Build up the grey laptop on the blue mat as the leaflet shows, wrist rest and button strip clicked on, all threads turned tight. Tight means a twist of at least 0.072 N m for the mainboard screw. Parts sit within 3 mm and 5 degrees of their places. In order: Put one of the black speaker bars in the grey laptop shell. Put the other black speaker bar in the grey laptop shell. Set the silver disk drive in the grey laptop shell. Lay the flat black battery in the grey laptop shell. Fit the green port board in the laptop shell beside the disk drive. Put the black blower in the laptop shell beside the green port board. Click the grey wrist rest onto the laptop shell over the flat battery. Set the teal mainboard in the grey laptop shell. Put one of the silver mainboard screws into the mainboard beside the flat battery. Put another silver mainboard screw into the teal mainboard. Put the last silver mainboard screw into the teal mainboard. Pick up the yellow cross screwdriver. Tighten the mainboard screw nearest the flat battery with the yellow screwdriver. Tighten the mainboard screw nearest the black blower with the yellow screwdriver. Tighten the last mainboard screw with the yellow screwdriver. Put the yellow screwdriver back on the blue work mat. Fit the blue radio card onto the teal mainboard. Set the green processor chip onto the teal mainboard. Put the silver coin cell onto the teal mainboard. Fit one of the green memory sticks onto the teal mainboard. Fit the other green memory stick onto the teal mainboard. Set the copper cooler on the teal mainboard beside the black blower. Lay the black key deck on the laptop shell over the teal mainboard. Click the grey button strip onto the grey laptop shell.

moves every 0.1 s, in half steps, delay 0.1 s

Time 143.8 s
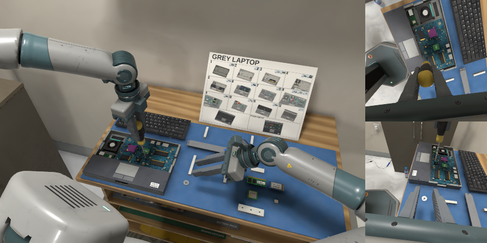C546 R506689381424561521528501596032e617645307 L459669401503600501541498591028e381574373

hold
hold
hold
hold
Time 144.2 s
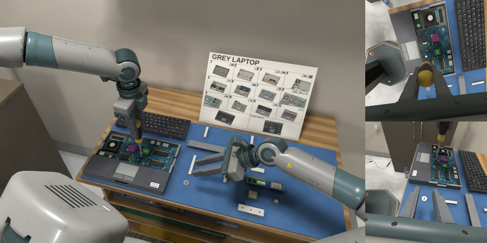C546 R506689381424561521528501596032e617645307 L458669403500600500535500594028e383573373

L499506496
L499516496
L500524493
L500528493
L500528493
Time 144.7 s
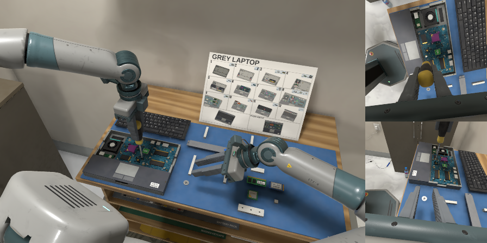C546 R506689381424561521528501596032e617645307 L458671403500600500535500594028e384574374

L499524496
L498516497
hold
hold
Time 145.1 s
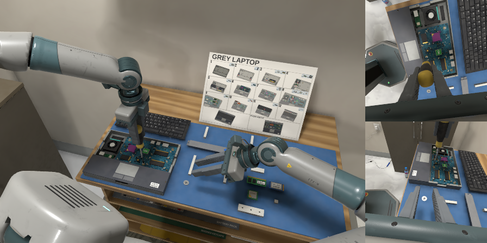C546 R506689381424561521528501596032e617645307 L459676402500600500535500594028e385575375

hold
hold
L497502499499542498500e491520516
L494502499499586498500
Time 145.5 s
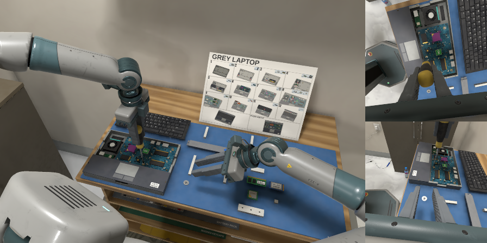C546 R506689381424561521528501596032e617645307 L458676402500600501535500594028e384575375

L494502499499624498500
L493502500499638498500e469558536
L493502500497642499500
L493502500499642498500
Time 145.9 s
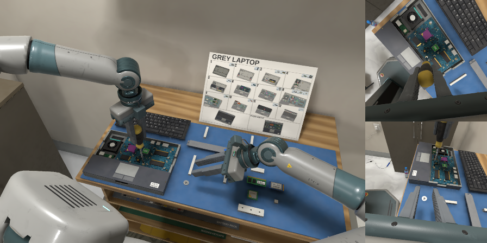C546 R506689381424561521528501596032e617645307 L458676402500600501578500563028e381581379

L494502499500644500500e480556531
L496502501500644500500
L496502501498644501500e488550525
L495502503498644501500
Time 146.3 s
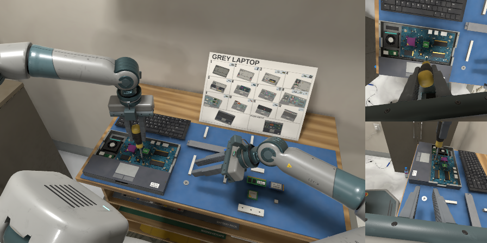C546 R506689381424561521528501596032e617645307 L458676402500600501600500490028e377589383

L497502502498644501500
L497502502498644501500e493550522
L497502502498642501500
L497502502500642500500e498544518
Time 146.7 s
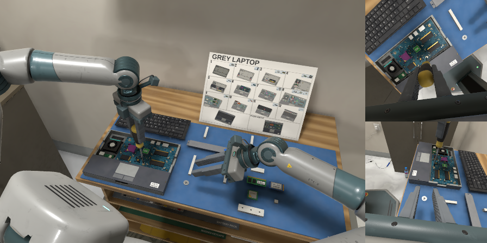C546 R506689381424561521528501596032e617645307 L458676403500600500564500423028e375597386

L498502501500644500500
L498502501500644500500e500542517
L500502500500644500500
L500502500500644500500e506540515
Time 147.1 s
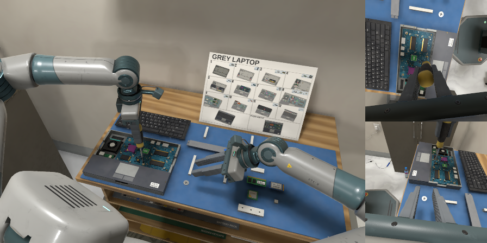C546 R506689381424561521528501596032e617645307 L458676404500600500492500400028e374603389

L499502498501644502500
L501502497501644502500e506534513
L501502497500644500500
L501502497500644500500e505532511
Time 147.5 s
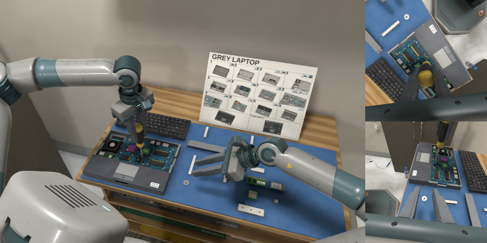C546 R506689381424561521528501596032e617645307 L459676404500600500424500435028e374609391

L499502496500644500500
L499502496502644499500
L498502494502644499500e501534509
L497502495500644500500
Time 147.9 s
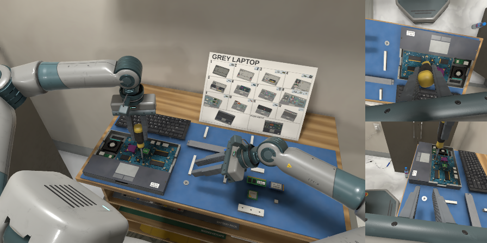C546 R506689381424561521528501596032e617645307 L459676403500600500400500507028e375614393

L497502495500642500500e500530507
L497502495500636500500
L497502495500600500500
hold
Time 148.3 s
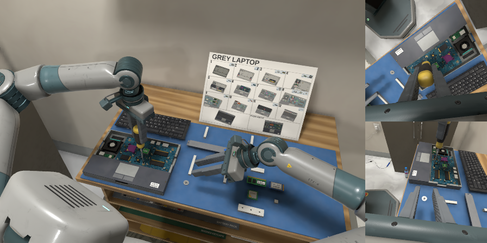C546 R506689381424561521528501596032e617645307 L459676403500600500433500574028e375618394

L496502498500524500500
hold
hold
hold
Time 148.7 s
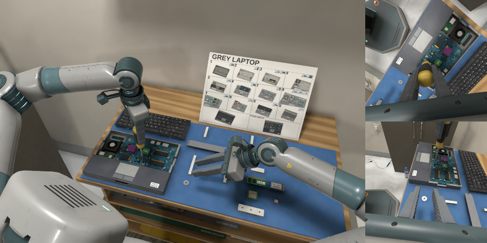C546 R506689381424561521528501596032e617645307 L459676403500600500453500588028e376619394

L496494498
L497488499500494500500
L497486499500456500500e499482496
L498488501500412500500e501474494
L498492501502378499500e500470493
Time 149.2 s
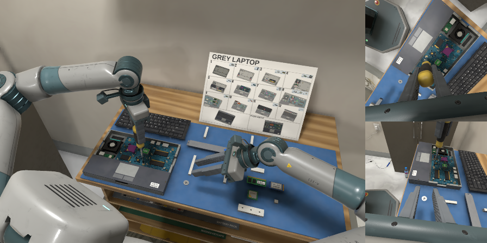C546 R506689381424561521528501596032e617645307 L459675403500600500449500586028e375619394

L497496502502362499500e500472493
L497496502502356499500
L497498502500354500500e502470492
L497498502500354500500
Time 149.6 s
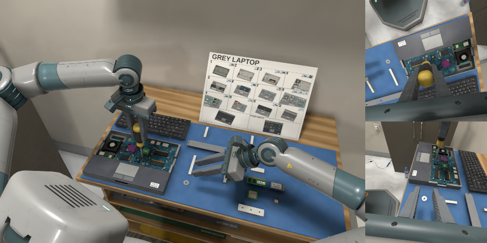C546 R506689381424561521528501596032e617645307 L459674403500600500406500534028e375614393

L494498502500354500500
L494498499500352500500e500468490
L493496500500352500500
L492496498500352500500
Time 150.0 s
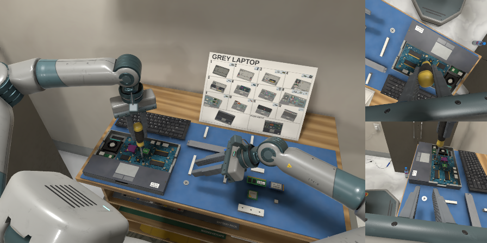C546 R506689381424561521528501596032e617645307 L459674404500600500410500456028e375609391

L493496497500354500500e501464487
L493498497500354500500
L493498497500354500500e504460485
L495498496500354500500
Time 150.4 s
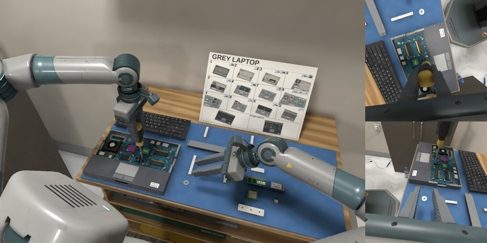C546 R506689381424561521528501596032e617645307 L458674404500600500470500405028e374603389

L494498495500352500500e506458484
L495498493500352500500e508458483
L495498493500352500500e509456482
L497498492500354500500e513456479
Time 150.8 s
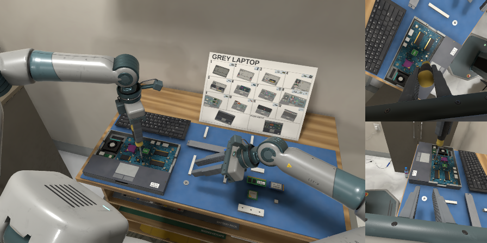C546 R506689381424561521528501596032e617645307 L457674403500600500548500412028e375597386

L498498494500354500500e514456478
L498496494500354500500
L501496494500354500500e520452476
L501496494500352500500
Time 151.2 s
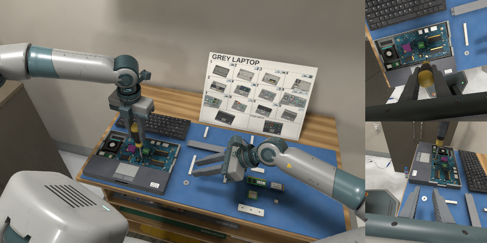C546 R506689381424561521528501596032e617645307 L457674403500600500596500473028e376589383

L501498494500360500500
L501506497500398500500
L499512498500442500500
L499512498
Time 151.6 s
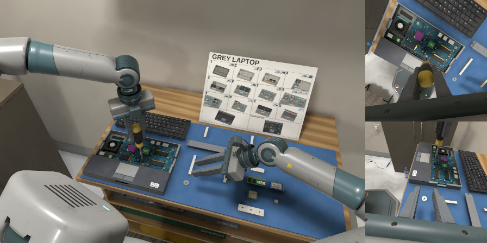C546 R506689381424561521528501596032e617645307 L458674402500600500589500546028e380582379

L496508498502492499500
hold
hold
hold
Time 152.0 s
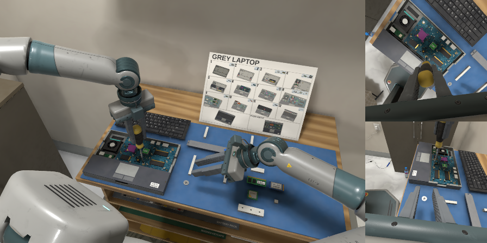C546 R506689381424561521528501596032e617645307 L458676402500600500583499555028e380582379

hold
L497502499498546501500e501518512
L497502499498590501500
L497502499500628500500e488548528
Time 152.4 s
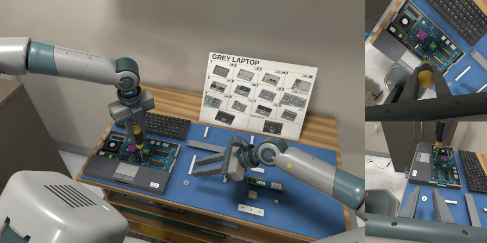C546 R506689381424561521528501596032e617645307 L458676402500600500585499552028e380582379

L496502501500642500500
L496502501499648498500e483556528
L496502501499648498500
L497502502498648501500
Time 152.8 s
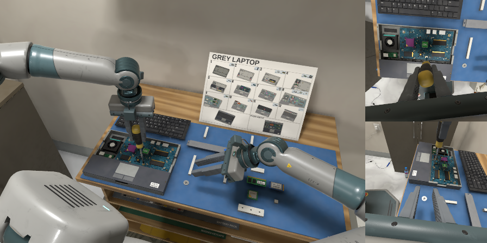C546 R506689381424561521528501596032e617645307 L458676402500600500599500484028e377589383

L498502501500648500500e491554526
L498502501498650501500
L498502501500650500500e495548521
L498502501500650500500
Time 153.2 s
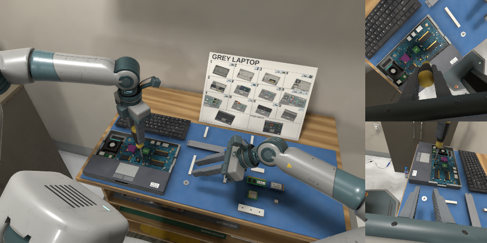C546 R506689381424561521528501596032e617645307 L458676403500600500557500418028e375596386

L498502501499650498500e498546518
L498502501500648500500
L500502500500648500500
L499502498500648500500e504544517
